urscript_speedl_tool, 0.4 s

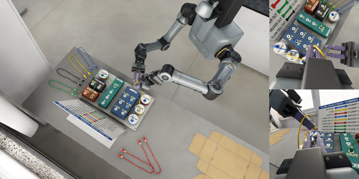R 68 1326 691, -16 0 -99, -99 0 16, 20. L 66 1293 630, -57 82 10, 17 0 99, 11. Base. Camera 2249, 4 91 42, 100 -4 0

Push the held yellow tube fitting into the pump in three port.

speedl(in_tool([-0.001, -0.001, -0.062, 0.00, 0.00, 0.00]), a=5) # right
rq_move(201) # right
speedl(in_tool([-0.067, -0.096, 0.120, 0.00, 0.00, 0.00]), a=5) # left
rq_move(255) # left
set_base([0.000, 0.000, 0.000])
